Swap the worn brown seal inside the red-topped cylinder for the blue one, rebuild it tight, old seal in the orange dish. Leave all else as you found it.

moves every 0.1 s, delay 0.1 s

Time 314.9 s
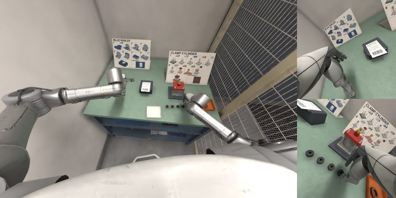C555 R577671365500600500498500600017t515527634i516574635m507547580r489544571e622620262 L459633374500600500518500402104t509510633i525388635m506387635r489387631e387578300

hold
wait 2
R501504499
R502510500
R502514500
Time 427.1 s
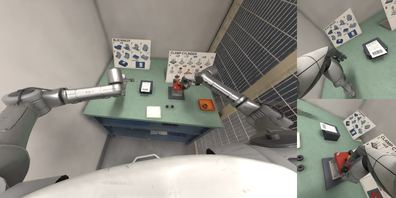C555 R576651394500600500435500576011t515531634i517569636m507547580r489544571e630596295 L459634374500600500518500402104t509510633i525388635m506387635r489387631e387578300

R499498499500510500500t502519494r500500497
R499498499501520500500t502520494m500500497r500500497
R499498499501532499500t501520494m500500497r500500497
R499498499500542499500t501517495i502484495m500500497r500500497
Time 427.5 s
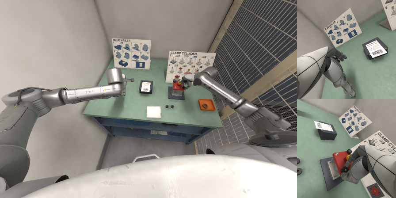C555 R576651394500600499447500585009t516532634i517568635m507547576r489544567e628599293 L459634374500600500518500402104t509510633i525388635m506387635r489387631e387578300

R499498499500547499500t501519494i502482494m500500497r500501497
R500498499501548499500t501519494m500500497r500501497
R499498499501548499500t502519494m500500497r500501497
R500498499500548499500t501519494m500500497
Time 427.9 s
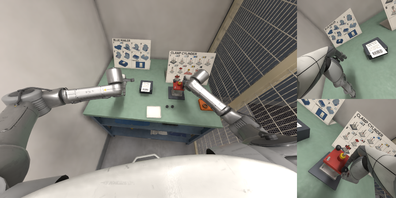C555 R576651394499600499509501600009t516532634i516568635m507547572r489544563e616614290 L459634374500600500518500402104t509510633i525388635m506387635r489387631e387578300

R500498499500548498500t501519494m500501498r500501498
R499498499500546498500t501515496i502486496e452510526
R499498499499538498500t500505499i501495499m500500501r500500501
R500498498499526499500t500499500i500501500
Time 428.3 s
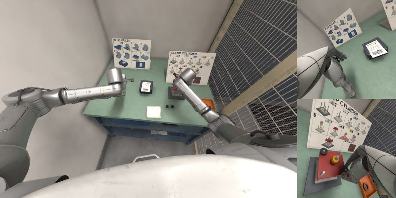C555 R576651394499600501570501571010t516532634i516568635m507548569r489546560e596622296 L459634374500600500518500402104t509510633i525388635m506387635r489387631e388578300

R500498498499505499500
R500498498500485499500t500499500
R500498498500468499500i500500499
R500499498500458500500t500497500i500502500e543490483
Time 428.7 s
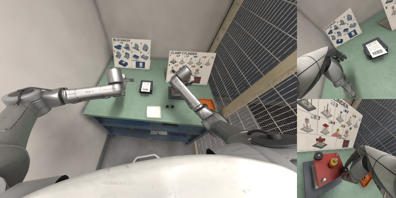C555 R576651394500600500578500562012t515530634i516571635m507547570r489545562e593622298 L459633373500600500518500402104t509510633i525388635m506387635r489387631e388578299

R500500498500453500500i500503500
R500500499500452501500m500500501r500499501
R500499499500452501500m500499505r500499505
R499498498500452501500t501502500i500499500m499500510r500499509
